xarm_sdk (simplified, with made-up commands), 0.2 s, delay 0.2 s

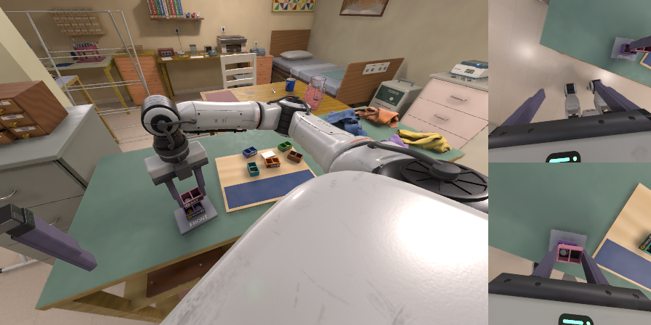R 428 -169 93, 0 0 -100, -24 -97 0, 57. L 350 106 225, 0 0 -100, 0 -100 0, 128. Base. Head -48 43. Camera 125 -61 496, 48 -54 -68, -75 -66 0
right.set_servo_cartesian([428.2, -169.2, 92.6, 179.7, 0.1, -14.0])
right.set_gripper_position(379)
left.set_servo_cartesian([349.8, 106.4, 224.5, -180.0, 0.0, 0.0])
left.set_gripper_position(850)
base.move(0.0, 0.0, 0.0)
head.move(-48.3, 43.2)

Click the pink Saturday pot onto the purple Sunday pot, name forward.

right.set_servo_cartesian([425.2, -159.4, 85.5, 180.0, 0.5, -15.4])
right.set_gripper_position(317)
left.set_servo_cartesian([350.1, 106.1, 224.7, -180.0, 0.0, 0.0])
base.move(-0.1, 0.0, 0.0)
